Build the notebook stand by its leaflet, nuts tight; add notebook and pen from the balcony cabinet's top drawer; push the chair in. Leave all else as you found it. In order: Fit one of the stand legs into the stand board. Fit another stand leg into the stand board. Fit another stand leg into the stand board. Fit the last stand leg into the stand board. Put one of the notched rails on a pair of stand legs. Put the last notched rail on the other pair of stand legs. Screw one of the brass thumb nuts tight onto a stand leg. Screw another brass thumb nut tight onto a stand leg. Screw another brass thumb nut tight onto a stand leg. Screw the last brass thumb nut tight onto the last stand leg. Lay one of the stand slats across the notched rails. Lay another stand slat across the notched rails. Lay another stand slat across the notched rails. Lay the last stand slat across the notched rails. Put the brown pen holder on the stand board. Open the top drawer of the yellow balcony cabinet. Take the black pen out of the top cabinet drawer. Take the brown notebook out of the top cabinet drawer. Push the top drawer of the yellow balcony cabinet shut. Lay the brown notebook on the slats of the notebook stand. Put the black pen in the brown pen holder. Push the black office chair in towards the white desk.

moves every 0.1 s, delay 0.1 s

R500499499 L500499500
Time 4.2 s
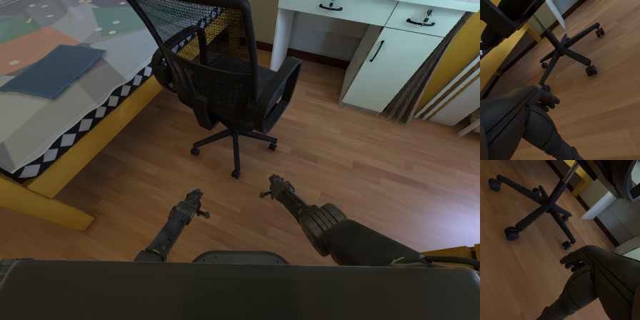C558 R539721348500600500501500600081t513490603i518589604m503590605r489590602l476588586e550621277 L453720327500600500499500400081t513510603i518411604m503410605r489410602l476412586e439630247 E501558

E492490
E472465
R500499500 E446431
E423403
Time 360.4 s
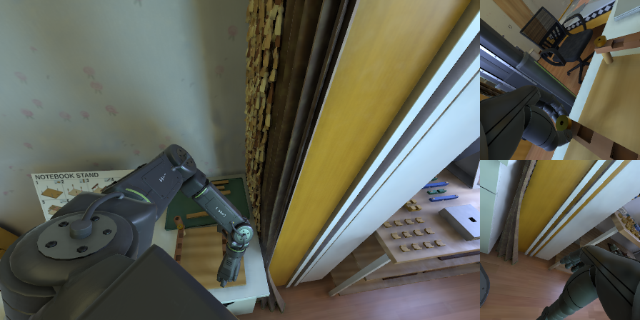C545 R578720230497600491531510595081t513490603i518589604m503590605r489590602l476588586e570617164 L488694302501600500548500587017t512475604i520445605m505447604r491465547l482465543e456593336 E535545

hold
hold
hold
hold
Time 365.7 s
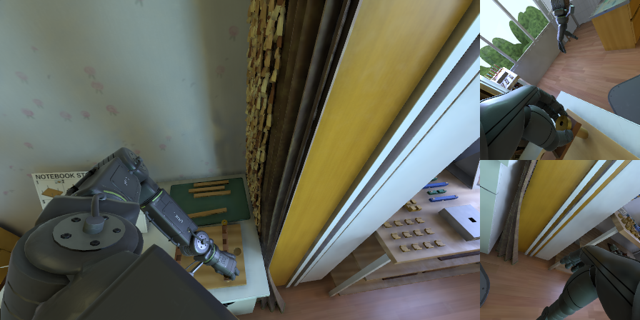C545 R578720231497600491531510595081t513490603i518589604m503590605r489590602l476588586e570618164 L488695302501600501406501534018t513476604i519445606m505447604r492466549l482466543e428590329 E535545

L500500500500561501500
L499500500500563501500t499483494i499511496r499499499e534502511
L500500500500565501500e535508507
L500500501500567501500
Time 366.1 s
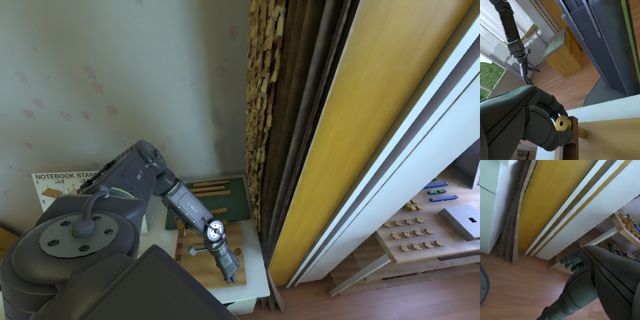C545 R578720231497600491531510595081t513490603i518589604m503590605r489590602l476588586e571617164 L488694302501600500446500584017t514476604i519447605m504447605r492465548l482465543e438588334 E535545

L500500500500569501500t498484495i499508498r500499499e541513502
L500500500500570501500
L500500500501570501500e545511499
L500500500501562501500
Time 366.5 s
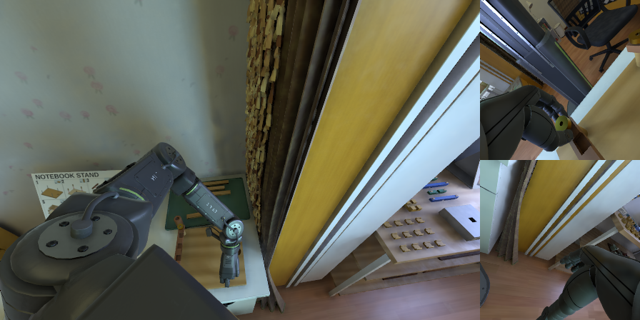C545 R578720230497600491531510595081t513490603i518589604m503590605r489590602l476588586e570617164 L488694302501600500516500599017t513476604i519447605m504446605r492464547l482465543e450592336 E535545

L500500500501550501500
L500500500500532501500
L500500500500517500500
L500500500500507500500
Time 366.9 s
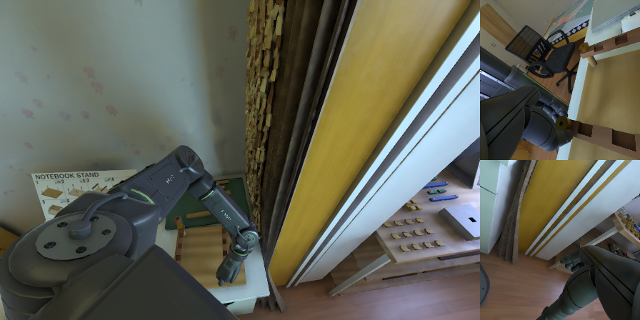C545 R578720231497600491531510595081t513490603i518589604m503590605r489590602l476588586e570617164 L488694302500600500563500578017t512476604i520447605m504446605r492464547l482465543e461593336 E535545

hold
hold
L500500499500498500500t499488497i499506498m500506498
L500500499500494500500t500496499i500502499m500502499
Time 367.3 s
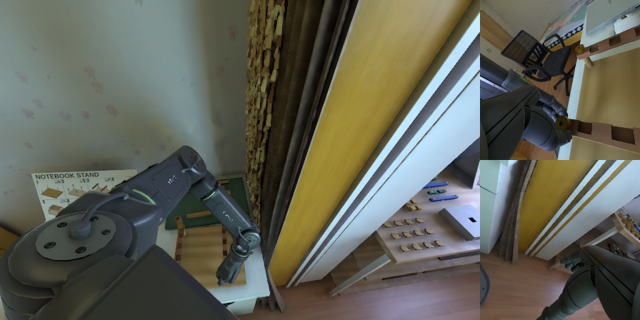C545 R578720231497600491531510595081t513490603i518589604m503590605r489590602l476588586e570617164 L488694302500600500565500576017t512475604i520446605m504446605r492464547l482465543e463594335 E535545

L500500499500485500500t500501500i500499500m500499500
L499500499500474500500t500501500i500499500m500499500
L499500499500456500500t500502500i500498500m500498500
L499500499500440499500t500502500i500498500m500498500
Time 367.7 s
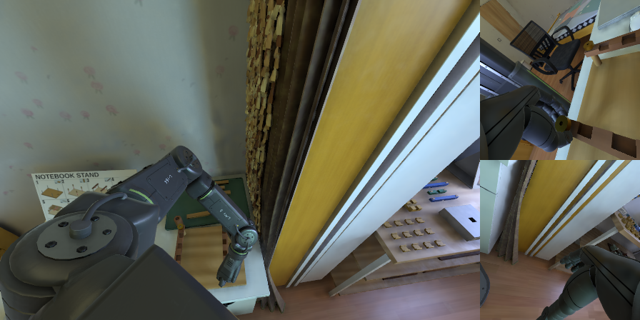C545 R578720231497600491531510595081t513490603i518589604m503590605r489590602l476588586e570617164 L488694302500600500551500586021t511477604i520445605m504444605r492464547l482465543e460594335 E535545

L499500500500429499500t501505500i499494500m500494500r500501501l500500501
L498500501500424500500t503505500i499494500m500495500l501502502
L497500501500422500500t506505500i500495500r500500504l500501504
L496499501500422500500t510505501i500499500m501499501r500501503l500501503
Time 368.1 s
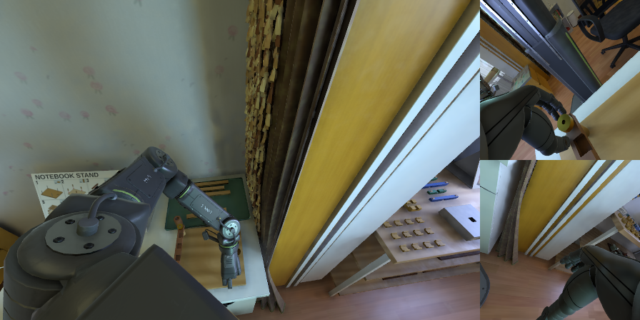C545 R578720230497600491531510595081t513490603i518589604m503590605r489590602l476588586e570617164 L489695302500600500481500598030t505482603i519438605m504439605r492465548l482466544e444593334 E535545

L496499501500429499500t510504501r500501506
L499499500500439499500t503500501l500500503
L500499499500450499500t499498500e506485510
L501498498500457498500r500500502
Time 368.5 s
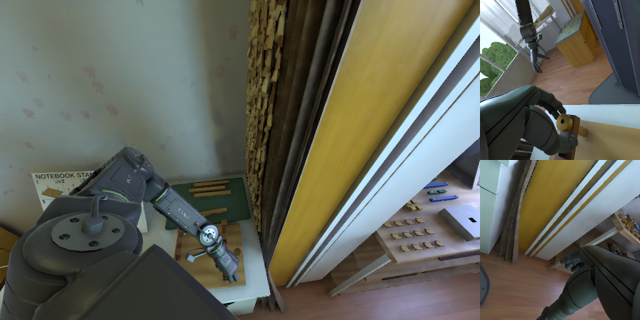C545 R579720231497600491531510595081t513490603i518589604m503590605r489590602l476588586e571618164 L489695303499600500419499559034t515485605i520438605m505438606r492466554l482467548e432591331 E535545

L500499500500458499500t498498500l500500501e502497502
L498500501500455500500e487507491
L497500500500450500500l501500501e475515481
L497500499501446501500
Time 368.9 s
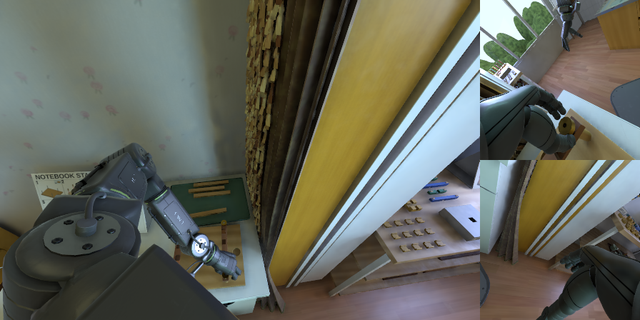C545 R578720230497600491531510595081t513490603i518589604m503590605r489590602l476588586e570617164 L489694302501600499401501516032t513483605i520438605m505438606r492466555l482467549e432589332 E535545

L497500499501441501500
L498500499501438501500
L499500499500434500500
L499499499500433500500e505535477
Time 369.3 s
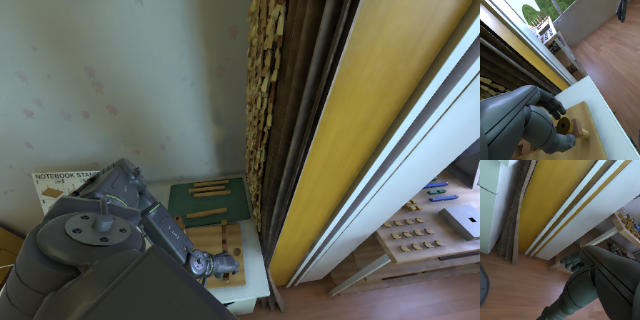C545 R578720231497600491531510595081t513490603i518589604m503590605r489590602l476588586e571617164 L489694303500600500411500454032t513483605i519438605m505438606r492466555l482467550e427595326 E535545

L499499499501440500500
L499499498501451500500
L499500498501468500500
Lm499503499
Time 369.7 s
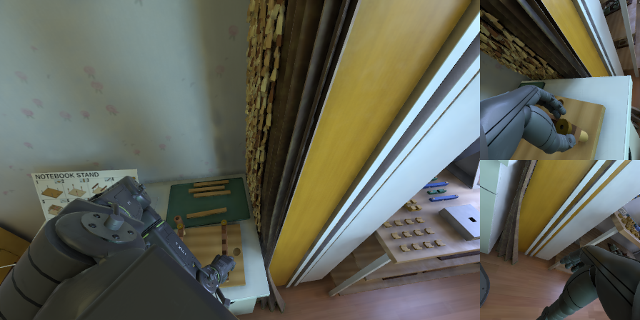C545 R578720231497600491531510595081t513490603i518589604m503590605r489590602l476588586e570617164 L488694303500600499455499411034t513483605i520438605m507435606r492466555l482467550e428605319 E535545

L498500500501493500500
Lm498506498
L498500500
Lm497506498
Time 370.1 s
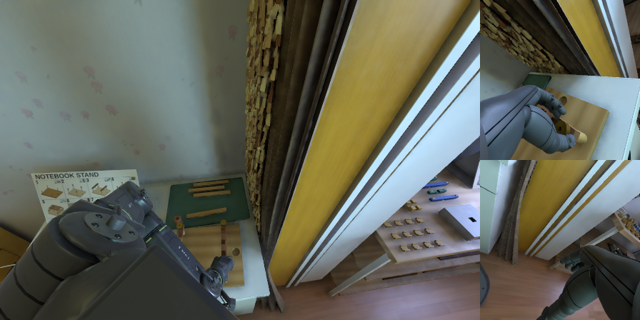C545 R578720231497600491531510595081t513490603i518589604m503590605r489590602l476588586e570617164 L488694302500600500464500407034t513483605i520438605m507435606r492466555l482467550e429608317 E535545

Lm497506498
Li500503500m498506499
L494500499500501500500i500505500m500510500
L490500498500502500500i500505500m500512500
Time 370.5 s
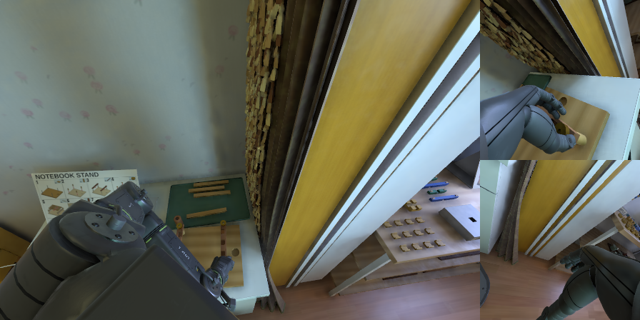C545 R578720231497600491531510595081t513490603i518589604m503590605r489590602l476588586e570617164 L488694302500600500464500407032t513483605i519440605m505437606r492466555l482467550e429608317 E535545

L490500498500503500500i500505500m500507499
L492501498500503500500i500505500m499510498
L495501499500504500500t499496499i500501499m498507497
L497500500500506500500t500490498i500502499m498510497r500500499l500500499
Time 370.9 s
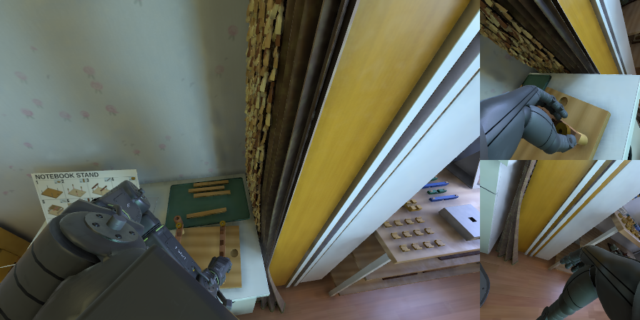C545 R578720231497600491531510595081t513490603i518589604m503590605r489590602l476588586e570617164 L486694302500600500461500408029t513484605i520446605m507439607r492466555l482467550e427607317 E535545

L498500500500515500500t500484496i500504498m498513495r500500497l500500498e498490507
L498500500500525500500t501481495i499506498m498514495
L499500501500538500500l500500498
L499500502500548500500t499483496i499504499m499511496r500500498l500500498
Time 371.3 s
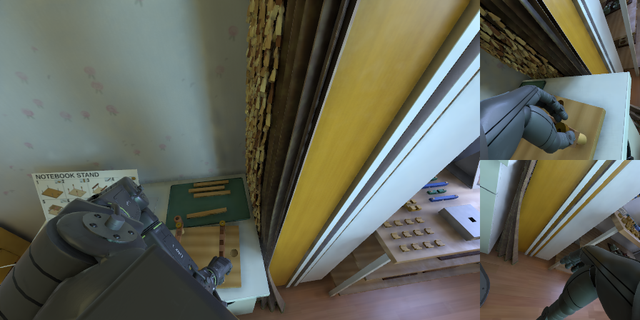C545 R578720231497600491531510595081t513490603i518589604m503590605r489590602l476588586e570618165 L486694302500600500446500416018t515478604i519451603m506444606r492466553l482467548e427605319 E535545

L499500503500555500500r500500498e492470518
L499500502500558499500t498488497i500503500m500507498r500500498l501499498
L499499502500558500500t497489497m500508498r500500498
L498499502500557500500t496490497i500503500r500500498l500499498
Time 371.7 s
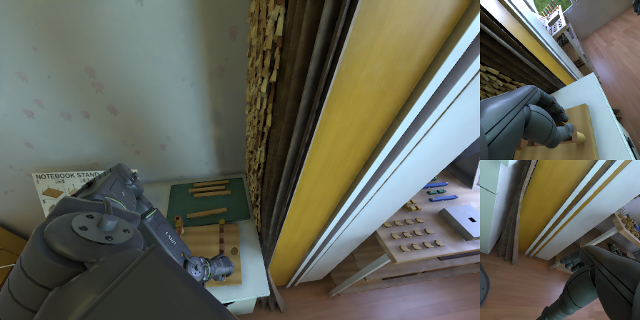C545 R578720231497600491531510595081t513490603i518589604m503590605r489590602l476588586e570618165 L486695302500600501410500457004t519469602i518454603m505450604r492466551l482466546e425597324 E535545

L498499502499557500500t495491497i500503500m500508498r500500498
L498499502499556500500t494493498r500499498l500500498
L499499502499556500500t494496499i500501500m499507498
L500499503500557500500t493499500i500499501m499505499l500499499
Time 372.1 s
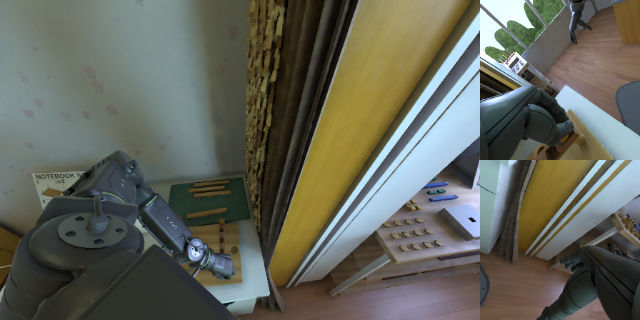C545 R578720231497600491531510595081t513490603i518589604m503590605r489590602l476588586e570618165 L486695301500600500401500515000t520467602i519456603m506452605r492466548l482465543e426591328 E535545

L500500503500560500500t493502501i501498501m500503499r499499499
L500500503500563500500t493503501i501498501m500502499r499499500l500500501e530498514
L500500503500566501500r500500502l500501502
L500500504500568501500t493504501i500496500m500497500r500500503l501501503e537506510
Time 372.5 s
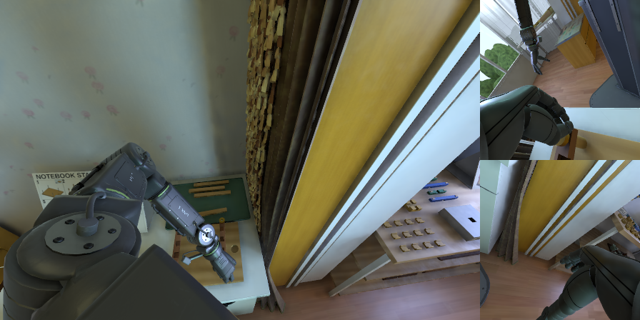C545 R578720231497600491531510595081t513490603i518589604m503590605r489590602l476588586e571618165 L486694301501600500429501571000t520467603i520454604m505454604r491465548l482465543e433589333 E535545

L500500504501569501500t493507502i500494501m500494501r500501505l500501504e541508508
L501500504501568501500t492509502l500501503e544509506
L501500503501560501500t492508502r500500502e539510503
L501500503501549501500t491508501r500500502l500500501
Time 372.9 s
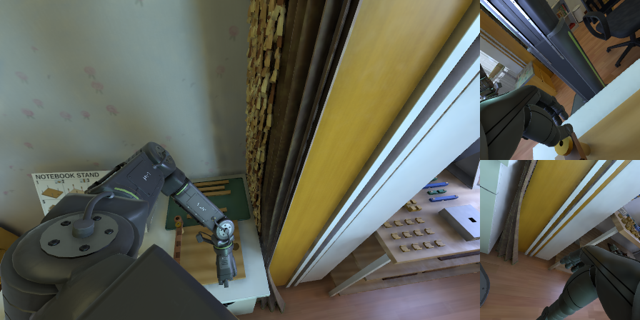C545 R578720231497600491531510595081t513490603i518589604m503590605r489590602l476588586e571618164 L486695301501600500493500600008t517469603i520449605m505449605r491466553l482466547e444591335 E535545

L502500503500532501500t490508502l500500501
Lt491508501r500501502l500500501
Lr500500502l500500501
hold
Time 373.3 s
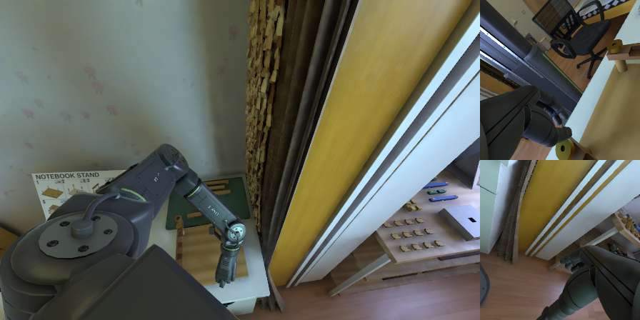C545 R578720231497600491531510595081t513490603i518589604m503590605r489590602l476588586e570618165 L486695302500600500527500596011t513472604i520448605m505449605r492466555l481467549e452592336 E535545

Ll501500501
Lt494508501
Lt494510500i500498500m500497500
L502501501501499500500t494517500i500492500m500492500l500501501
L501501501501495500500t494521499i500491500m500490500
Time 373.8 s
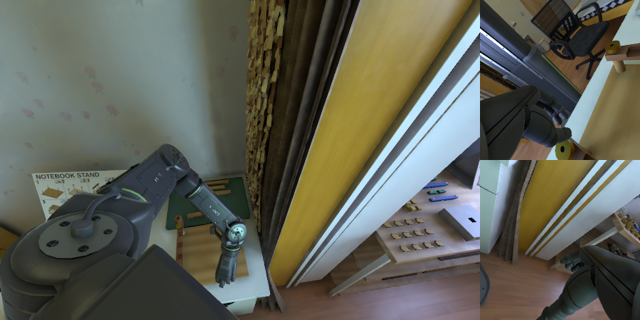C545 R578720231497600491531510595081t513490603i518589604m503590605r489590602l476588586e571618165 L486695302500600500528500596012t512473605i520448605m505448605r492466556l482467550e452593336 E535545

L501500502500486500500t495522499
L501500503500475500500t496521499i500496500
L501500503500461500500t497516499
L500500502500449500500t498510499
